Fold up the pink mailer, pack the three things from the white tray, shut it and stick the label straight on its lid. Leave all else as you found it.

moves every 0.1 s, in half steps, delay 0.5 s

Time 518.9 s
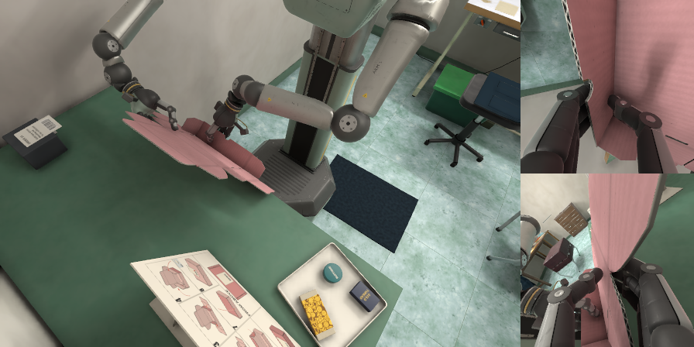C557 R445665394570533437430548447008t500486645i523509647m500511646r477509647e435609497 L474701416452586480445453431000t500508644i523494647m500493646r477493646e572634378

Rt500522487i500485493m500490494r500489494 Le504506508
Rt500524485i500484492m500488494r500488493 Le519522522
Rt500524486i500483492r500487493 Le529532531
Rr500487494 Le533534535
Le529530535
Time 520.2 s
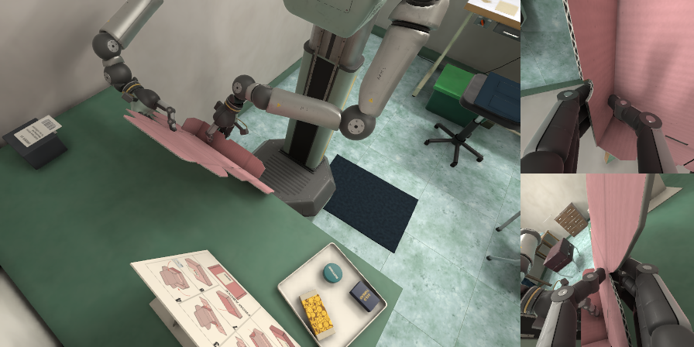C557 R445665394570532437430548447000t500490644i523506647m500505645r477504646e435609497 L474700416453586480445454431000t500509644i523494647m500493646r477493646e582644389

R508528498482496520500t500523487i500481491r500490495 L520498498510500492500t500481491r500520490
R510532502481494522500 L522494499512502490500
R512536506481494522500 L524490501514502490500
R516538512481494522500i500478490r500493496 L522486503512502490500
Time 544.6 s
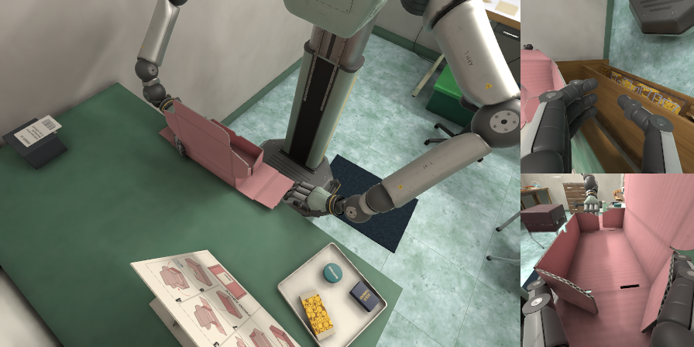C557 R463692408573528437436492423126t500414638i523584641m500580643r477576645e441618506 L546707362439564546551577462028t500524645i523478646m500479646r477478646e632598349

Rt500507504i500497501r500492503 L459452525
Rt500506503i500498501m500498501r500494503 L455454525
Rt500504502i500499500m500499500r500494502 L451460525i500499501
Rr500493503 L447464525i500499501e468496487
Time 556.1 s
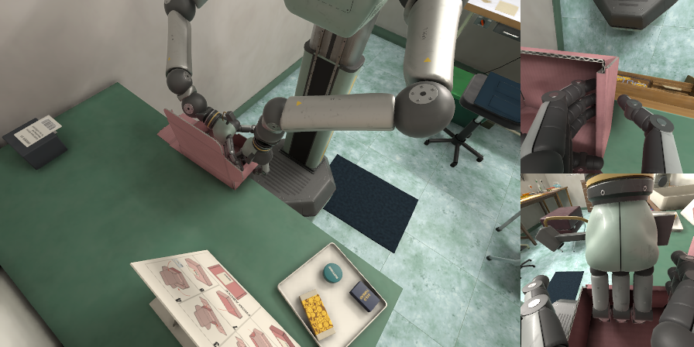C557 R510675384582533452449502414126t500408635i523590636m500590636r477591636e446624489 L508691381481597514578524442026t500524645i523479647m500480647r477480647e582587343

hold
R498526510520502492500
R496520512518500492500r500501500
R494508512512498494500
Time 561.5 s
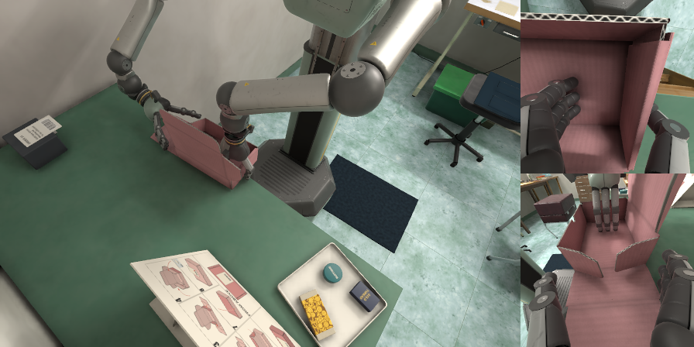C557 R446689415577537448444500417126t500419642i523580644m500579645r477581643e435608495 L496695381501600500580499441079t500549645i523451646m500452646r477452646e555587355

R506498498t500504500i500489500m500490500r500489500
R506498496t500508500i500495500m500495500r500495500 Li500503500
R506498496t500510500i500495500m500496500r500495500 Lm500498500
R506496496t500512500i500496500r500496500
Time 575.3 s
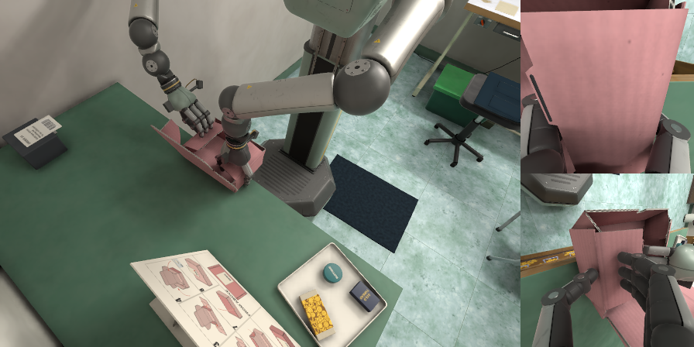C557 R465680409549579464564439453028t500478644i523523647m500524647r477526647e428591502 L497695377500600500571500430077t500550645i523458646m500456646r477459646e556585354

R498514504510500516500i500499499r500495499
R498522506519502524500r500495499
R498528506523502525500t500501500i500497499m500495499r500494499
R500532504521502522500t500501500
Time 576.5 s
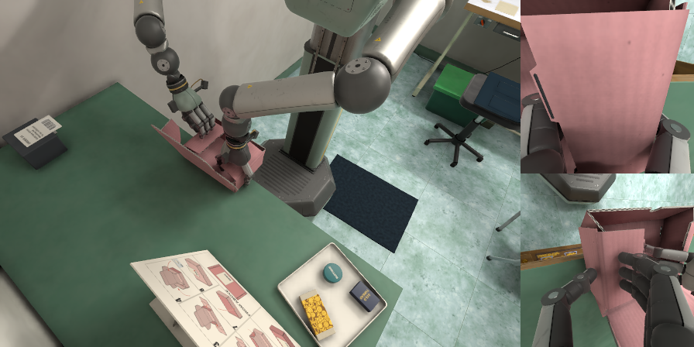C557 R465680408534590474573457447030t500476645i523524646m500524646r477525646e427589494 L497695377500600500572500430077t500550645i523458646m500456646r477458646e555585354

R500520506506502504500m500493500r500491499 L512482500500498500500t500549480i500450486m500453486r500448483
R500518506506502504500 L516464498500496500500t500536481i500462482m500464482r500463482
L522452497500494502500i500481488r500480487
R498518506r500492498 L526442497504490506500t500506495
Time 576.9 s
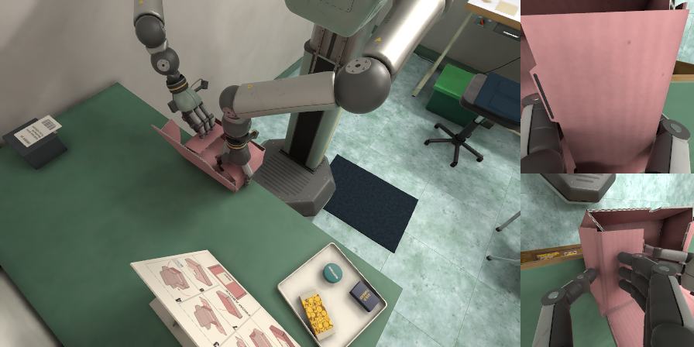C557 R465679408535590474573457448029t500476645i523523646m500523646r477524647e427589494 L497695377500600500572500430077t500550645i523458646m500455646r477457646e555585354

Rm500495499 L530434495508484510500t500505495
L536432493516476516500e589470456
Ri500498500m500496499r500493498 L546436491527466521500
L554450487533458523500
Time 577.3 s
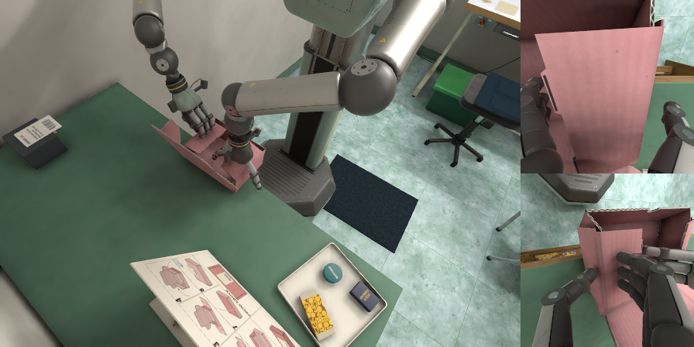C557 R465679408535590474573456448027t500476645i523521647m500521647r477521647e427589495 L500690377500600501573501432126t500597630i523404633m500404633r477403633e560582350

L556466483539454523500
Ri500499500m500497499r500494498 L552482479543454523500
L545496477545454521500
L539510477546456517500
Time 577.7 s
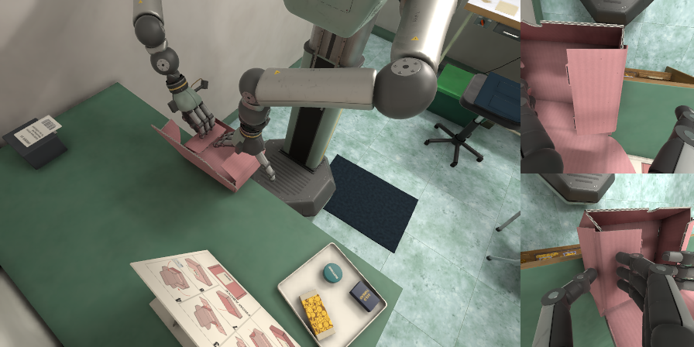C557 R465679408535590474573456448027t500476645i523520647m500521647r477521647e427589495 L507676376489599508582513444126t500602626i523397628m500399630r477397628e580576341

Ri500500501m500498500 L533522477550458515500
Ri500501501r500495499 L529530475554460513500
Rm500498500 L525536473554462511500
Rm500499500 L521540475554464511500
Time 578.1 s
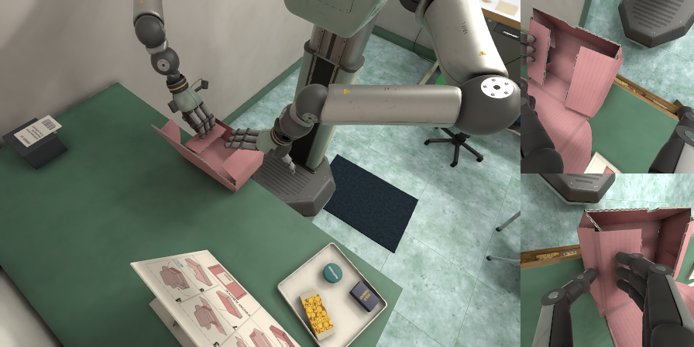C557 R465679408535590474573457448026t500476645i523520646m500520646r477521647e427589495 L517669374469592526590537477126t500602625i523397628m500399630r477397628e607579339

L514544482556464511500e518544520
Ri500501501r500495499 L500548488556466509500
L484554494558470507500
Ri500501501m500499500 L466552505556474507500
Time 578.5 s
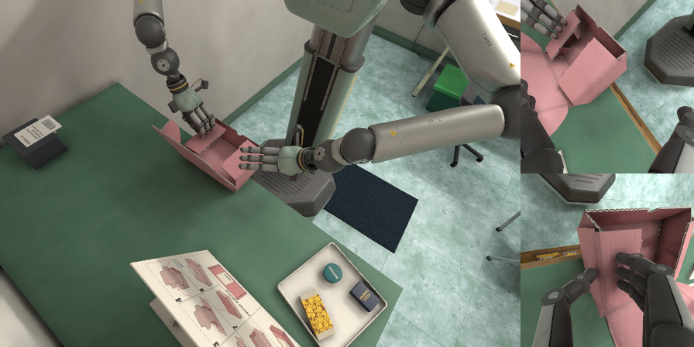C557 R465679408535590474573457447027t500476645i523521646m500521646r477521646e427589495 L524673369448574543585547522126t500602625i523397628m500399630r477397628e629586344

L454550515550476505500
Ri500502501r500495499 L453540523536484503500
L455524527518492504500
L465510525504496502500
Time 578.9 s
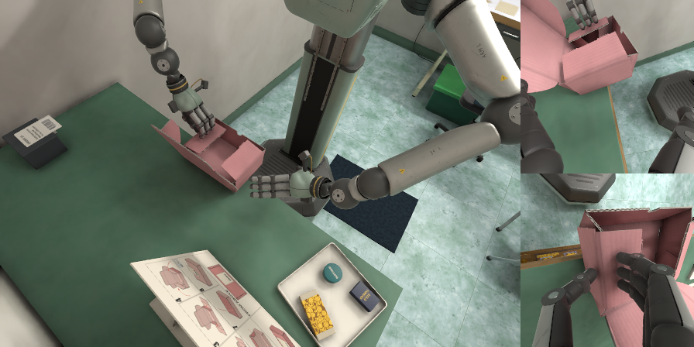C557 R465679408534590474573457447027t500476645i523521646m500521646r477522646e427589495 L526682365430548553571534562126t500602625i523397628m500399630r477397628e633596348

L476504519
L488502510
hold
hold
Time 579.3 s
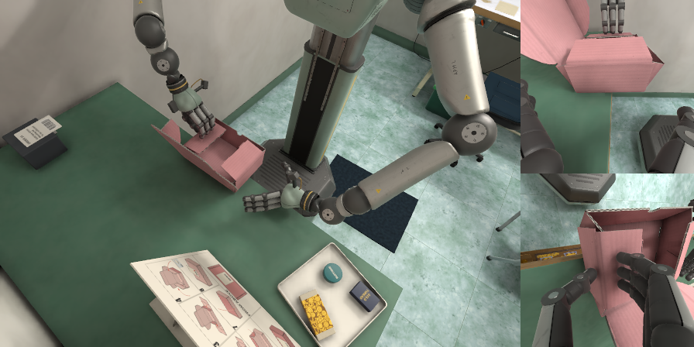C557 R465679408535590474573457447028t500476645i523522646m500522646r477522646e427589495 L516692368420525554557509581126t500602625i523397628m500399630r477397628e623616355

hold
hold
Rm500499501
Rr500494499 L500500502
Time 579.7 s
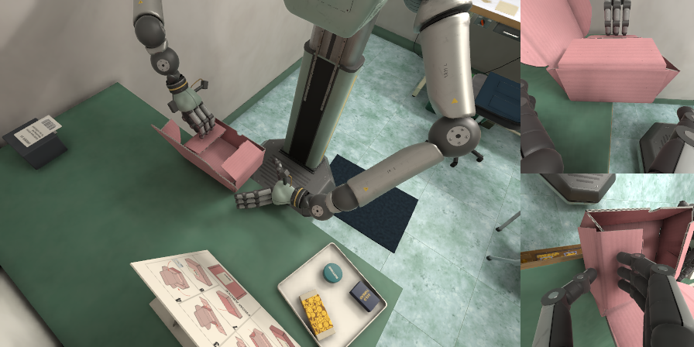C557 R465679408535590474573457448028t500476645i523522646m500522646r477522646e427589495 L512693371419524553556509582126t500602625i523397628m500399630r477397628e622617356

L500500504
hold
hold
L500500500
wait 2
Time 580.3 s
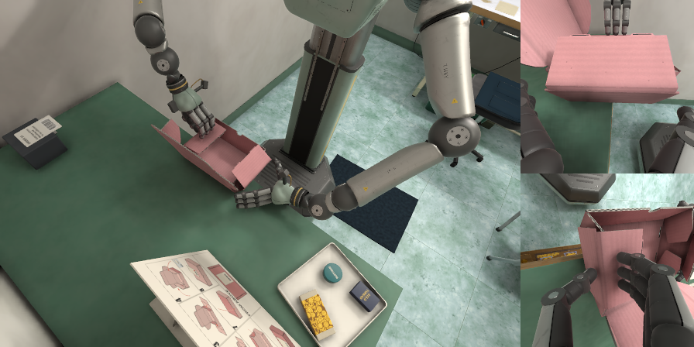C557 R465679408535590474573457448028t500476645i523522646m500522647r477522647e427589495 L512693371419524553556509582126t500602625i523397628m500399630r477397628e622617356

Rr500493499 L496500504
L490500506
L480500510
L474500515
L472502517502500498500
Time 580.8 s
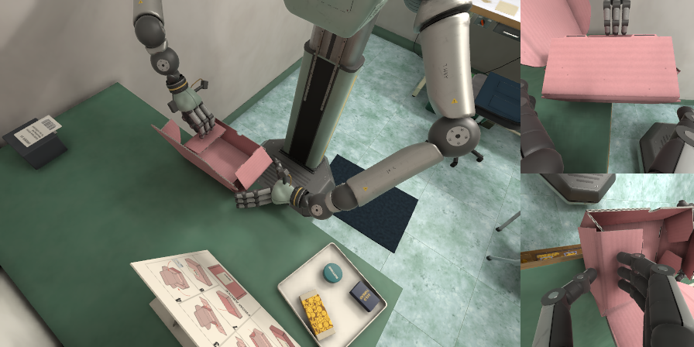C557 R465679408535590474573457448028t500476645i523522647m500522647r477523647e427589495 L512693371419524553556509582126t500602625i523397628m500399630r477397628e622617356

L472502517
R500514504m500498500 L478502513
Rr500493498 L486502510i500502501
hold
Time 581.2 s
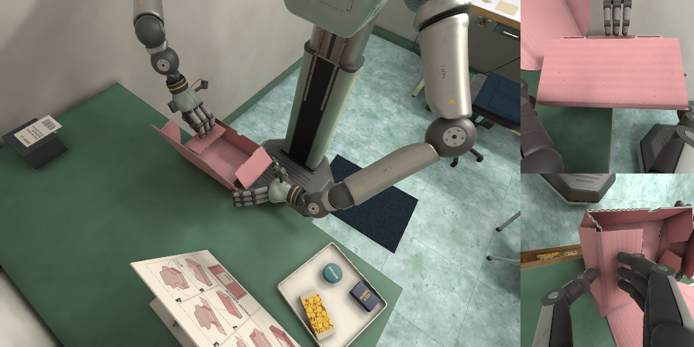C557 R465679408534590474574457448028t500476645i523522647m500522647r477522647e427589495 L508694373419524553556509582126t500602625i523397628m500399630r477397628e620619356

R498514506i500502501 Li500502501
hold
Rm500499501r500494499 Li500498499
R498512506 Li500501500m500502501r500503501
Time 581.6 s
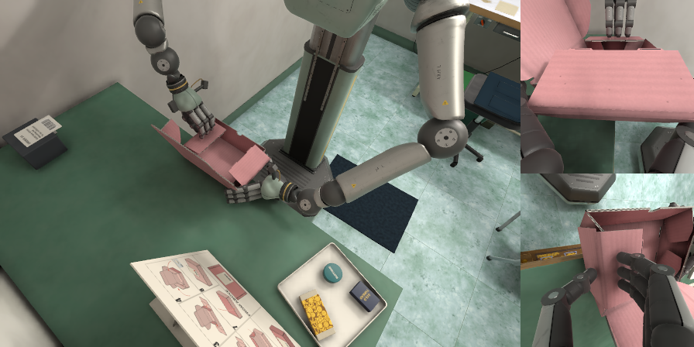C557 R465679408534590474574457447028t500476645i523522647m500522646r477522647e427589495 L503694375419524553556508582126t500603624i523397628m500399630r477397628e617620357

L498500506i500501500m500506503r500507504
R498510506 Li500501500m500510506r500510506
L500500506m500511507r500509506
R500508504i500501500m500500501r500495499 L500498506i500497498m500511508r500510507
Ri500499499 L502498504502498498500m500504503r500510507
Rm500501500r500496499 L504496504m500505503r500504502
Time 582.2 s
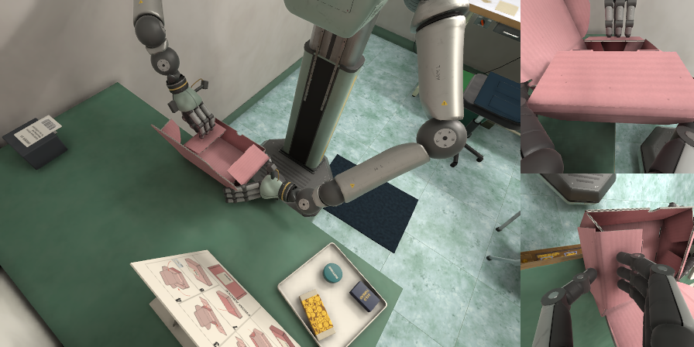C557 R465679408534590475574457447028t500476645i523522647m500522647r477522646e427589495 L503694376419525553557508582126t500603624i523398629m500400630r477398629e617620357

R498508506r500497499 L506496502500500498500m500500499r500504502
L506496500500500498500t500495504i500503503m500504503
Li500503502m500503502e498492494
Rr500497500 L504496500m500504502
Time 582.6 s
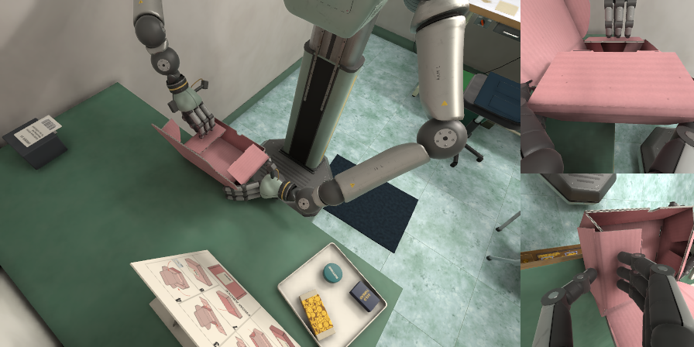C557 R465679408534591475574458447027t500476645i523523647m500521647r477520646e427589495 L503694376419525553557508582126t500603624i523401631m500411637r477409636e617620357

Rm500501501 Lt500498502m500504502
L502498500i500501501m500504502r500501501
Rr500497500 Li500501501
Rr500497500 Lt500498502r500501501
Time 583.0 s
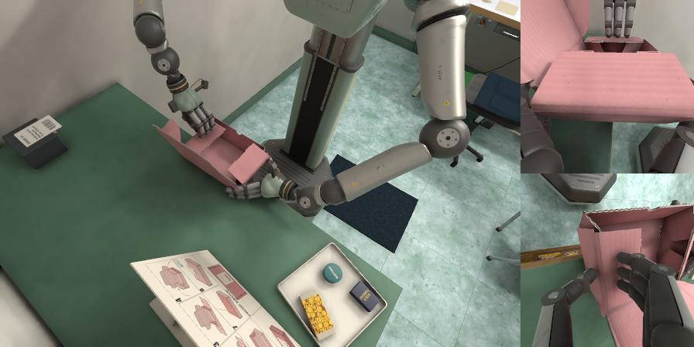C557 R465679408534591475574458447028t500476645i523522646m500521646r477521646e427589495 L504693376419526553556507582126t500603625i523399630m500413638r477416640e618619357

Lt500498501
R496508506r500498500 Lt500499500m500501500
R494508508 Lt500501499i500499499m500500499r500499499
R492510510m500501500 Lm500499499r500498499
R490510510 Lt500502498i500498498m500498499r500498498
R490514510m500498500r500495499 Li500497498m500498499r500497498
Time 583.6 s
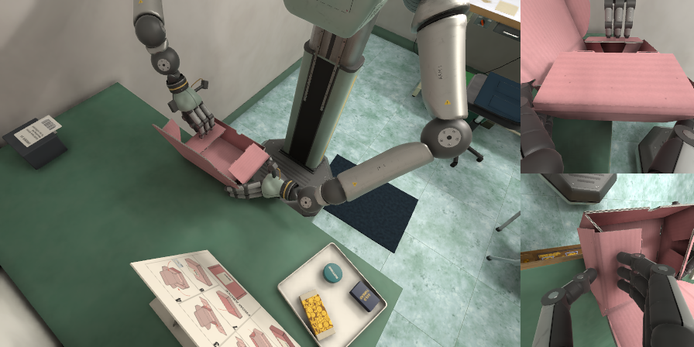C557 R465679408534591475574458447028t500476645i523522646m500522647r477521646e427589495 L504693376419526553556507582126t500600627i523402632m500415640r477417641e618618356

R494516508m500497499 Lm500496498r500496497
R496520508i500498500 L508498496502498498500m500492495r500492495
R496524508m500496499r500493499 L518496490t500501500i500499499m500489493r500488493
Ri500497500m500495499r500492499 L532494479502496500500i500499499m500487492r500486491
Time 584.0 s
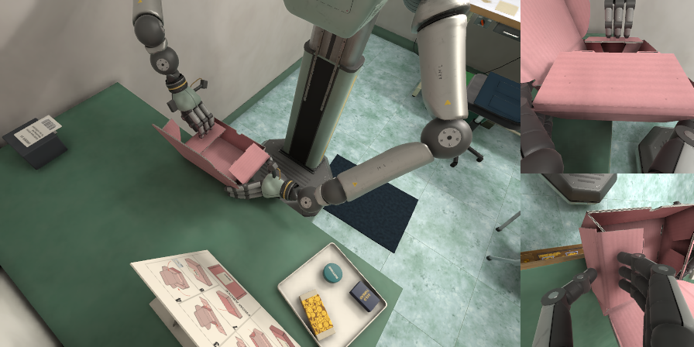C557 R464679409534591475574458447031t500476645i523523647m500524647r477524647e427589495 L505693376419526553556507582126t500601626i523402631m500415639r477416641e618618356

Ri500496500m500494499 L541490473502494502500r500489493
R496522508m500493499r500491498 L548472479
Ri500495500r500490498 L546450493502496500500m500499499r500497498
Rm500492498 L538436511502498500500
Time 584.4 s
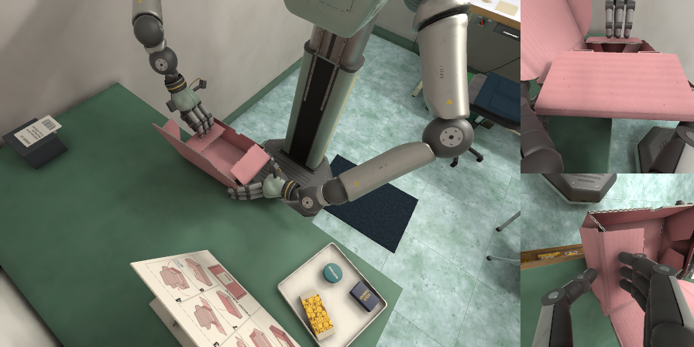C557 R463680409535590474573457448032t500476645i523524646m500526647r477525647e427589496 L507692375419526552555506583126t500601625i523399630m500407635r477409636e620618356

Rr500489498 L527434529
Ri500495501m500491499 L507440544
Ri500495501m500491499r500489498 L491460550
Ri500495501r500489498 L483490540e494502498
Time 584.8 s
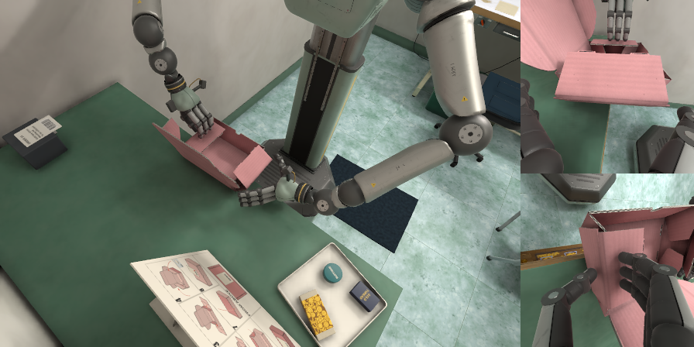C557 R463680409535590474573456448031t500476645i523524646m500525647r477525647e427589496 L516686371417525550552505585126t500602625i523399629m500398629r477398629e631612356

Ri500495500m500491498r500489498 L483516526
L492526510
Ri500495500m500491498r500489498 L506526496
Rm500491498 L512526490
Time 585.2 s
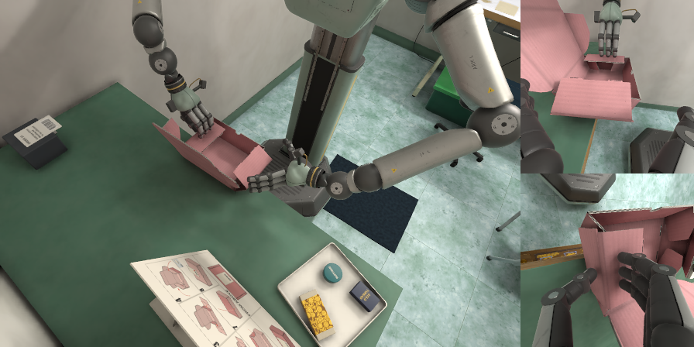C557 R463680409535590474573456448030t500476645i523523646m500524647r477524647e427589496 L519675378417525550552505585126t500602625i523399629m500398629r477397629e639607356

Ri500494500m500491498 L512528492
L510530496
L508532496
Rm500491497r500489497 L502530498
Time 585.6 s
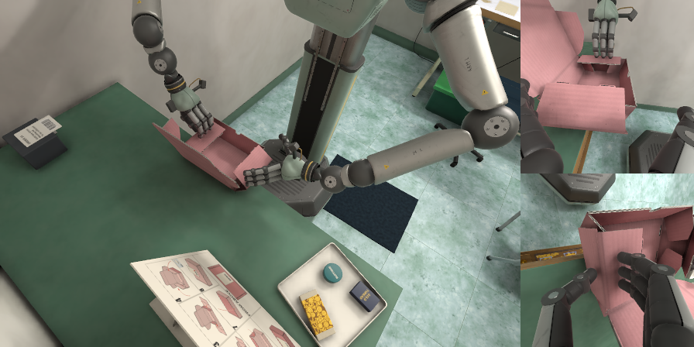C557 R463680409535590474573456448029t500476645i523523647m500523647r477523647e427589496 L518678381417524550552505585126t500602625i523399629m500398629r477397629e637609356

L500528500
Ri500495499 L498520502
L498512502
hold
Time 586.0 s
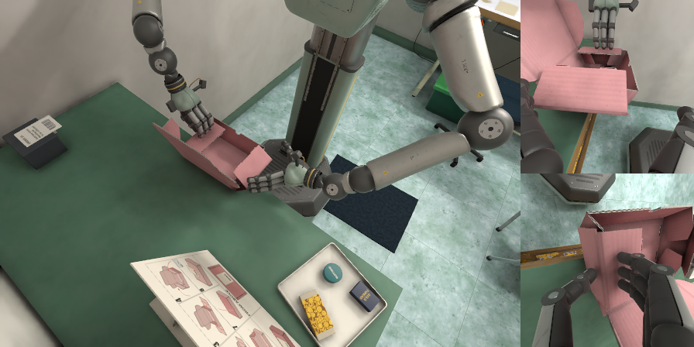C557 R464680409535590474573456448029t500476645i523522647m500522647r477522647e427589496 L520685380417524550552505585126t500602625i523399629m500398629r477397629e636612357

Rm500494499
hold
Rm500495500
hold
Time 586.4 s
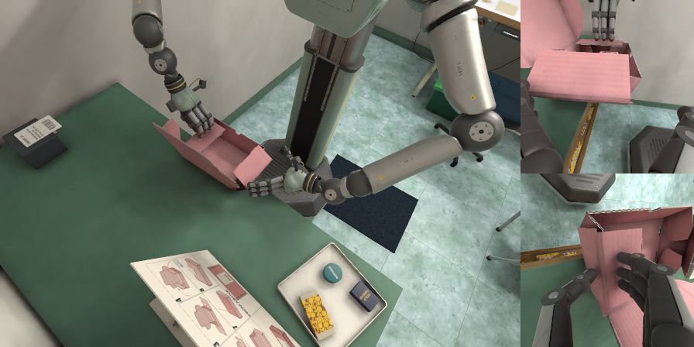C557 R464680409535590474573456448026t500476645i523522647m500520646r477522647e427589496 L520689380417524550552505585126t500602625i523399629m500398629r477397629e634614358

L498500500
Rm500496500 L500496500
Rr500490497 L502490498
L506476496
Rm500497500 L508460496
Rm500497501 L502448500
L492440508
L480442512e510476490
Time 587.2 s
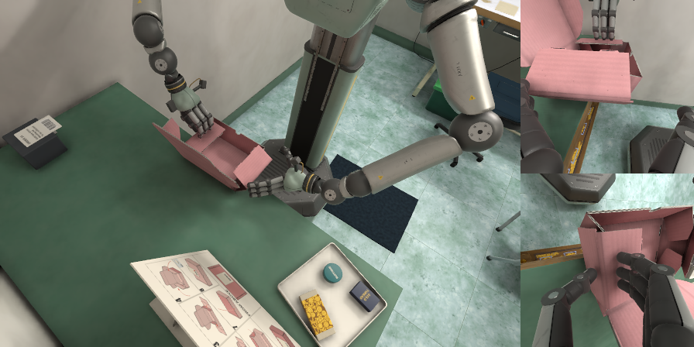C557 R464680409535590474573456448027t500476645i523522647m500520646r477522647e427589496 L520690380417524550552505585126t500602625i523399629m500398629r477397629e634614358

Rm500498501r500491498 L474458519e498486490
L474474519
L480484512
Rr500492498 L488492508
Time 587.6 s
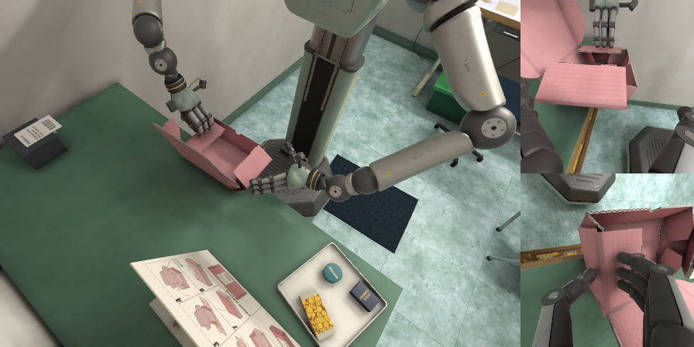C557 R464680409535590474573456448027t500476645i523522647m500521646r477521646e427589496 L521680379417524550552505585126t500602625i523399629m500398629r477397629e639608357

Rm500498501
hold
Rr500492499
Ri500494498
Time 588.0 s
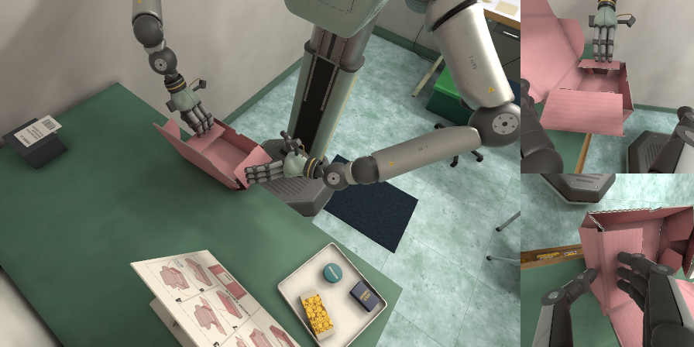C557 R463680409535590474573456448027t500476645i523523647m500521646r477521646e427589496 L517672382417524550552505585126t500602625i523399629m500398629r477397629e639606356

Rr500493499 L496500502
Rm500498501 L492504506
Ri500494499 L488512510
Rm500498501 L486522514
L490526510
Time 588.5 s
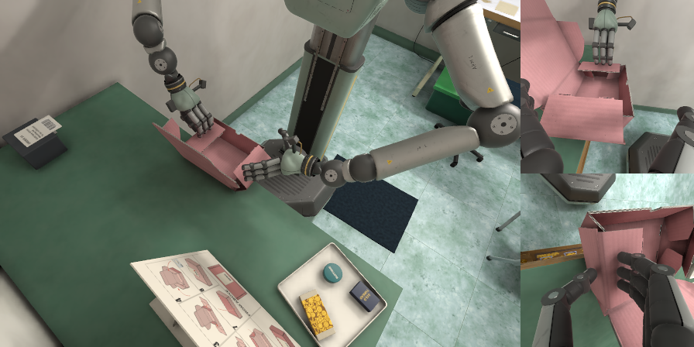C557 R463680409535590474573456448028t500476645i523523647m500521646r477521646e427589496 L516671383417524550552505585126t500602625i523399629m500398629r477397629e638607355

Rm500499501 L500528500
L510528492500498500500
L514528490
Rr500493499 L514528492
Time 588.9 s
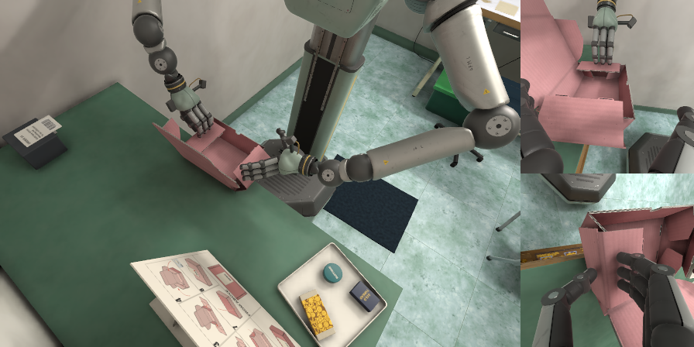C557 R463680409535590474573456448028t500476645i523522646m500522647r477522646e427589496 L514674385417524550552505585126t500602625i523399629m500398629r477397629e636609356

L514532492
Ri500495499 L510532496
L506534498r500503502
L500528500
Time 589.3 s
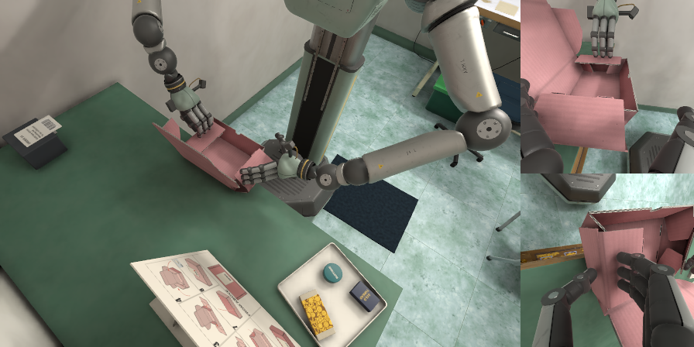C557 R463680409535590474573456448028t500476645i523522647m500522647r477522647e427589496 L515679384416524549552505585126t500602625i523399629m500398629r477397628e635611357

L500518502r500504502
Rr500494499 L500510504
Lr500501501
Lr500499499
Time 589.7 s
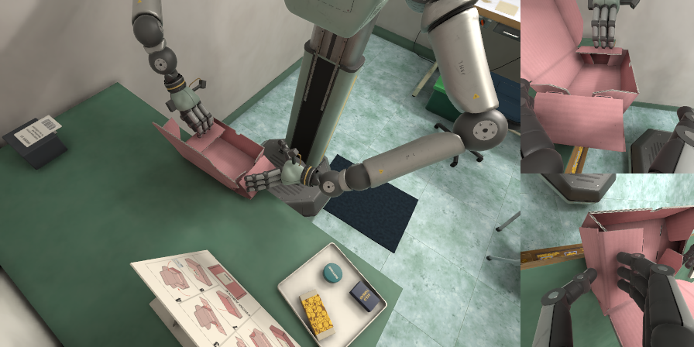C557 R463680409535590474573456448028t500476645i523522647m500522647r477522647e427589496 L517686382416524549551506586126t500602625i523399629m500398629r477396627e634614358

Rm500499500 Lr500498498
hold
L496500498
L492502498r500498498
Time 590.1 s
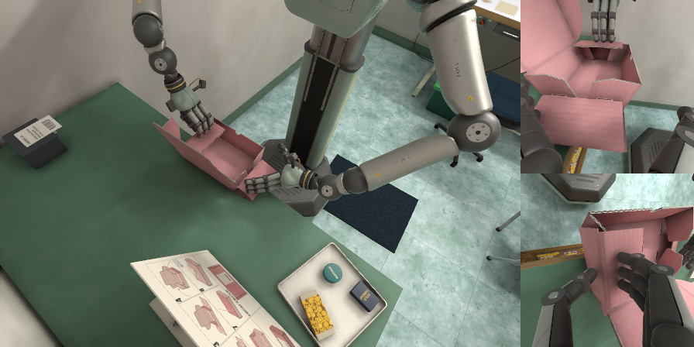C557 R463680409535590474573456448028t500476645i523522647m500522647r477522647e427589496 L518689382416524549551506586126t500602625i523399629m500398629r477401630e633615359

L486504494r500497498
Rr500494499 L476504491r500496497
L470506489500502500500
L470506487
L472506487r500499499
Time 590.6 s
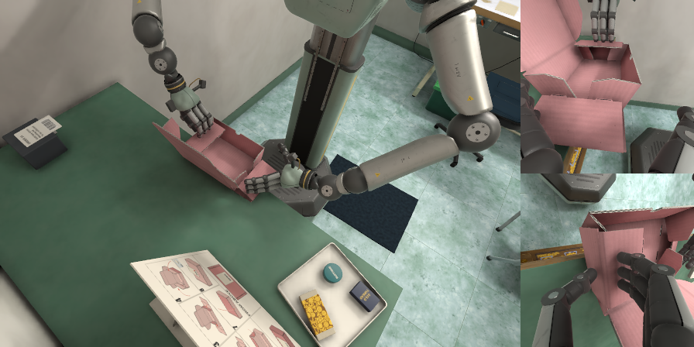C557 R463680409535590474573456448028t500476645i523522646m500522647r477522646e427589496 L517689382416524549552505586126t500602625i523399629m500398629r477400630e633616359

Ri500493498m500498500r500496500 L472504487e466504493
Rr500497501 L472504487502502500500
Rr500498501 L474504491500504500500
Ri500492498 L480504496
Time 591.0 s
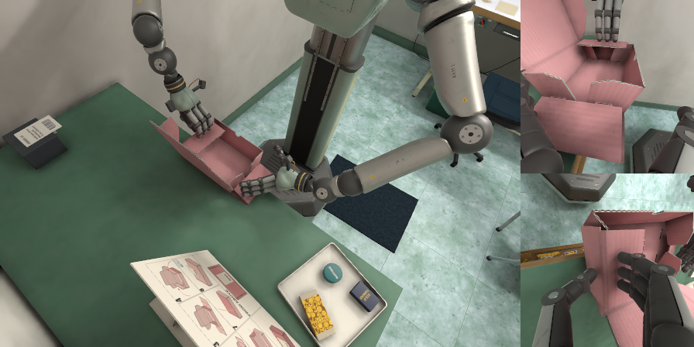C557 R463680409534590473573456447029t500476645i523523647m500522646r477521646e427589496 L512690379416524549552506585126t500602625i523399629m500398629r477397628e628618358

Rr500499502 L486504500
L492502504500502500500r500500499
Rr500500502 Lr500500499
Lr500500499
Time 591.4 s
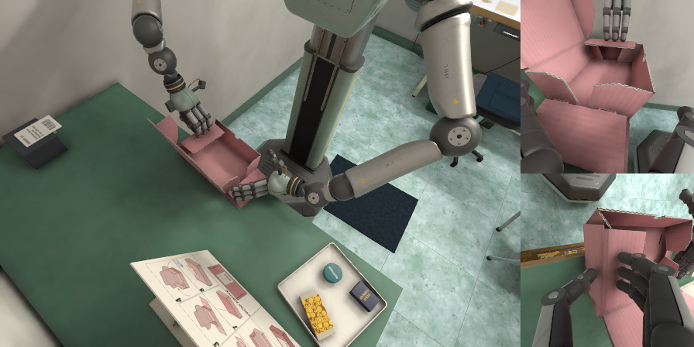C557 R462680409534590473573457447028t500476645i523523647m500522646r477520645e427589496 L507691377416524550552505585126t500602625i523399629m500398629r477397628e623618357

Rr500501502 Lr500498498
Lr500497498
Lr500496497
Rr500502503 L502500502502502498500
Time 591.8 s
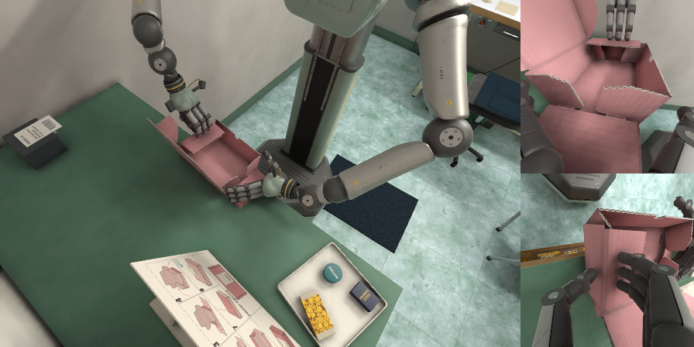C557 R462680409534590473573457447029t500476645i523523646m500523647r477520646e427589497 L504692376417524551553507584126t500602625i523399629m500398629r477398629e619619357

Ri500492499m500497500 L502500498502506498500
Rr500503503 L506496492502510498500
L508492490502514500500
L510492488502518498500r500501500
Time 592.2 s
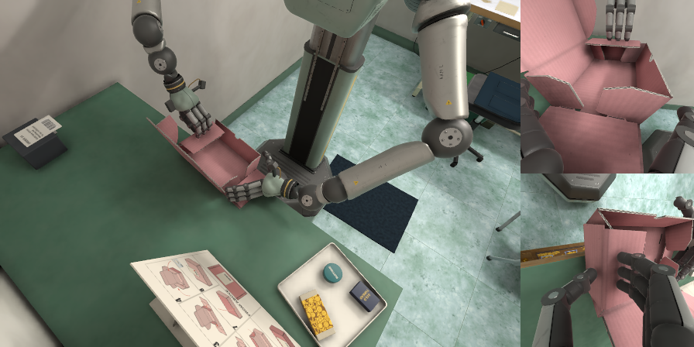C557 R462680409534590473573457447029t500476645i523523646m500523647r477520646e427589497 L504692376417524551554506584126t500602625i523399629m500398629r477397628e619619357

Rr500503503 L512492488504520498500
Ri500491498m500496499r500504503 L510490486504520498500
L506492486504518496500
Rm500496499 L496492486r500497498
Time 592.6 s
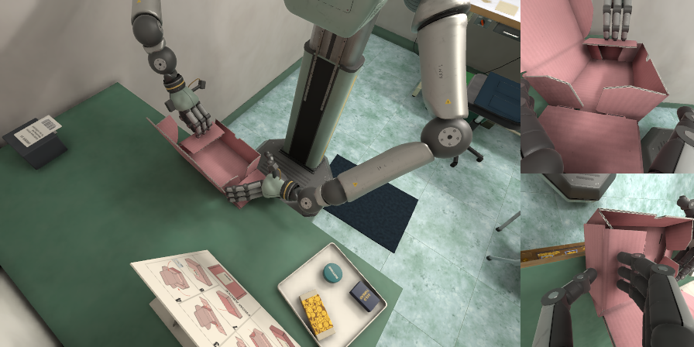C557 R462680409534590473573457447029t500476645i523523647m500523647r477520646e427589497 L505692376420525555558505581126t500602625i523399629m500398629r477396627e618618356

Rm500496499r500505503 L484496488502500498500r500496497
L478500493502494500500r500496497
Rr500506503 L476502497500492502500
Rm500496499 L478504499498494502500i500499499
